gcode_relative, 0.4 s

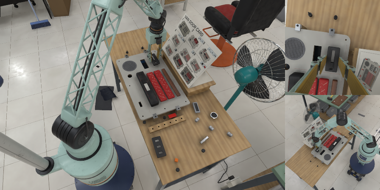R 498 -619 89, 0 0 -100, 0 -100 0, 53. Base. Camera -403 -177 1036, 53 -20 -82, -36 -93 0

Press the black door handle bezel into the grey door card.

G91 G1 X0.1 Y0.0 Z-6.5 A0.2 B0.4 C0.5 S40.4
